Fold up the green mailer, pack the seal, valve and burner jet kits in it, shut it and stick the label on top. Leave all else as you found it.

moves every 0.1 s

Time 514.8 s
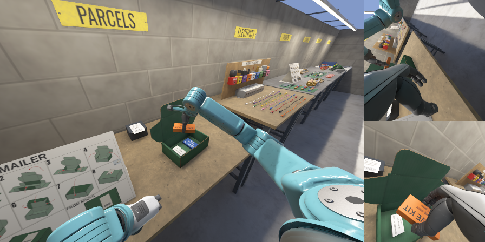C532 R507585379484599502515500599047t515512624i521574625m504575625e572569327 L474606288470594519431492428058t515490625i521417625m504416625e416591231 E465531

R511517518500519500500
R511518519500519499500
R511518518500519499500
R510517518500519500500
R510517518501519500500
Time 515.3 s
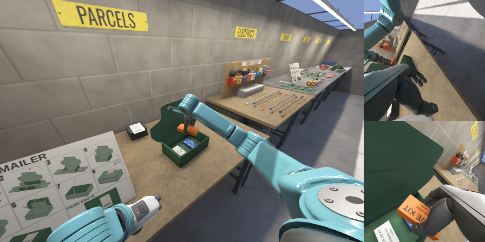C532 R512594388486599506545501590047t515512624i521574625m504575625e567572327 L474606288470594519431492428058t515490625i521417625m504416625e416591231 E465531

R510517519501519500500
R510517519500519500500
R510519518500518500500e485499502
R508527513501513500500t500512499e490503500
R504536507501508500500
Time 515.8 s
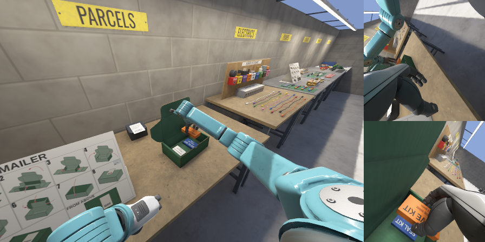C532 R517607398489599511571500570047t515512624i521574625m504575625e559573327 L474606288470594519431492428058t515490625i521417625m504416625e416591231 E465531

R502539502
R500537500
R501531500
R500526500
R500519500
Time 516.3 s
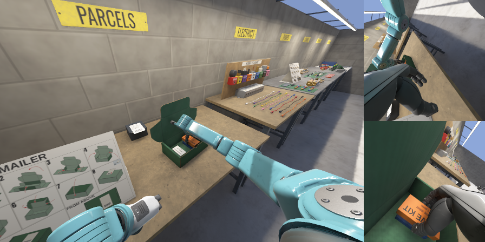C532 R518624398489599511572500569047t515512624i521574625m504575625e557580324 L474606288470594519431492428058t515490625i521417625m504416625e416591231 E465531

R500512500t500509499i500495499m500497499
R500506500t500503500i500498500m500499500
Rt500499500i500501500m500501500
Rt500499500i500501500m500501500
Rt500498500i500502500m500502500
Rt500498500i500502500m500502500
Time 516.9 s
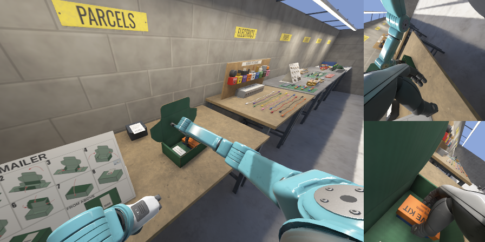C532 R518627398489599511572500569051t515510624i521576626m504577626e557581323 L474606288470594519431492428058t515490625i521417625m504416625e416591231 E465531

Rt500495500i500507500m500507500
Rt500494500i500510500m500510500
Rt500497500
hold
Rt500501500
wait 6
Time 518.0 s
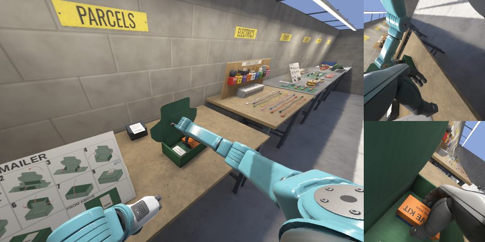C532 R518626398489599511572500569066t515506624i521587626m504587625e557581323 L474606288470594519431492428058t515490625i521417625m504416625e416591231 E465531

hold
R499500500
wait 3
R500486500 L489493503
R500470499 L476486506
R500455499500498499500e506484509 L464480508
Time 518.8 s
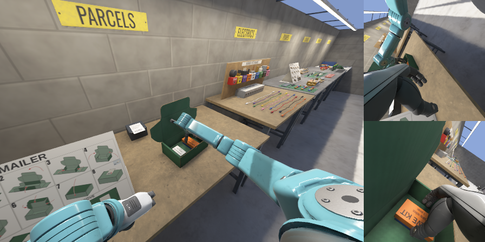C532 R517618398489599511572500569066t515506624i521587626m504587626e557579324 L468602289470594519431492428058t515490625i521417625m504416625e413590230 E465531

R499451498500496498500e507481509 L458477510
R499462496501490497500 L457476511
R498478493502484496500 L461477510
R498490492503481495500 L470482507
R498495492503481495500 L479487505
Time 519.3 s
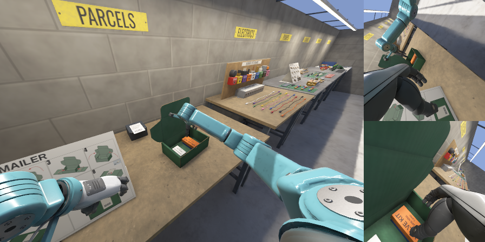C532 R517604395493599513553492584066t515506624i521587626m504587625e564574326 L449591294471594519431493428058t515490625i521417625m504416625e402581226 E465531

R498497492502481495500 L488494503
R497497492502481495500 L496498501
R497497492503481495500
R498496492503481495500
R498497492502481495500
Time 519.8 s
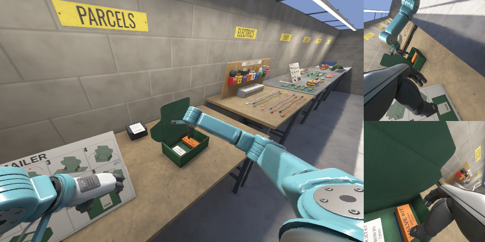C532 R516602391498599516520484597066t515506624i521587626m504587625e574573324 L447590294470594519431493428058t515490625i521417625m504416625e401580226 E465531

R498497492502481495500
R498497491503481495500
R498497491503481496500e520490496
R498497492503481496500
R498497492503482495500
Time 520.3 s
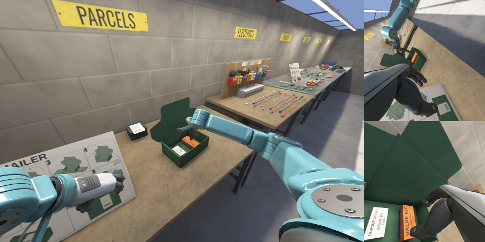C532 R515601387500598521488479597066t515506624i521587626m504587625e584570322 L447590294470594519431493428058t515490625i521417625m504416625e401580226 E465531

R498497492502482496500
R499496492503481496500
R499496492504481496500
R498497491504481497500
R498497491503481498500
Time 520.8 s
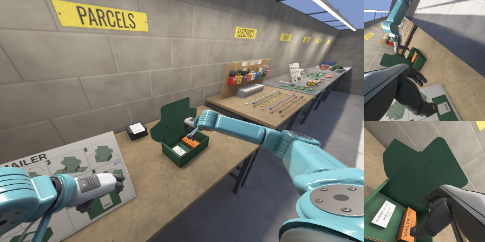C532 R514599383498596528451475584066t515506624i521587626m504587625e592565320 L447590294470594519431492428058t515490625i521417625m504416625e401580226 E465531

R499497492504481498500
R499497491504481498500
R499497491504480499500
R499496492504480499500
R499497492505481500500
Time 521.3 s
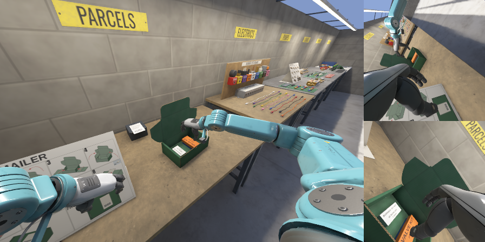C532 R513597379491594533427472562066t515506624i521587626m504587625e600559316 L447590294470594519431492428058t515490625i521417625m504416625e401580226 E465531

R499497492505481501500
R499498491504481501500
R500497492504481501500
R500497492505481501500
R500497492505481502500
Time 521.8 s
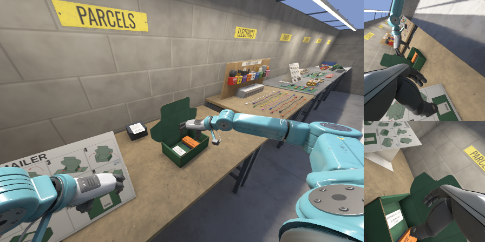C532 R512595374476590536410466527066t515506624i521587626m504587625e605553313 L447590294470594519431492428058t515490625i521417625m504416625e401580226 E465531

R499498492505481503500
R500497493505481503500
R499497493505481503500
R499497492505480503500
R498497492505480503500
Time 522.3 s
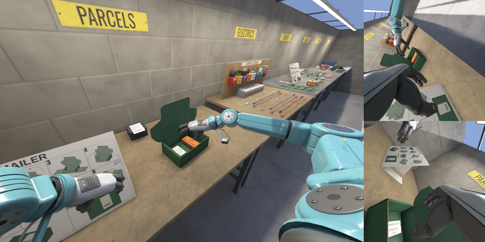C532 R511594370460586532409460493066t515506624i521587626m504587625e606553313 L447590294470594519431492428058t515490625i521417625m504416625e401580226 E465531

R499497492505480504500
R499497492505480504500
R499497493505481503500
R499497493505481503500
R499497493505481503500
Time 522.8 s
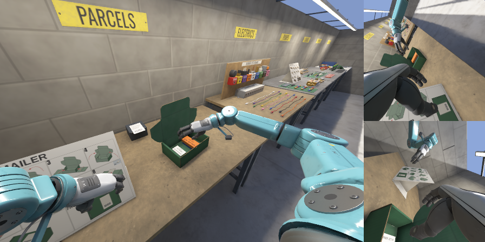C532 R510592366444580523420457458066t515506624i521587626m504587625e602560314 L447590294470594519431492428058t515490625i521417625m504416625e401580226 E465531

R499497494505481503500e486509509
R499497494505482502500
R499498494504484502500
R499499495503487502500
R499499497502491501500
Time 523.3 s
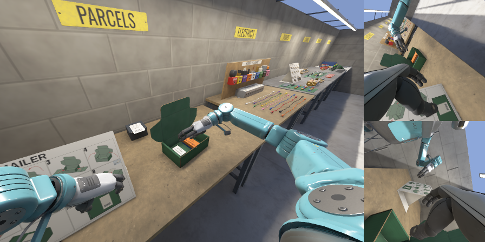C532 R509590362436576512438457434066t515506624i521587626m504587625e595564318 L447590294470594519431492428058t515490625i521417625m504416625e401580226 E465531

R500499499501495500500
hold
R500500500500500500500
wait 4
L499500500
hold
hold
